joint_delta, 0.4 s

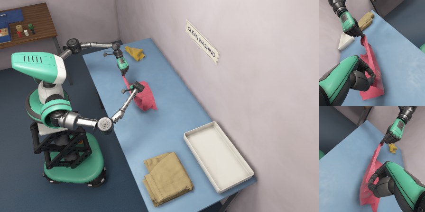R joints 91 39 -67 76 106 -81 -50, 575 -127 977, 0 -2 -100, 8 100 -2, 0, tips 14 43 122, 16 55 124, 6 45 62, -10 43 56, -22 42 51. L joints 107 42 -92 76 123 -71 -54, 577 132 978, 0 2 -100, -10 99 2, 0, tips 10 -45 121, 17 -52 124, 6 -45 63, -10 -43 56, -22 -41 51. Torso joints 207. Base. Camera 220 -1273 2320, 28 57 -77, 91 -42 2

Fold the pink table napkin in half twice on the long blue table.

R457559493618478535544500t505527485i506471484m500500500r500500500l500500500 L486560479623462551545500t509474487i506527484m500500500r500500500l500500500 B500500500
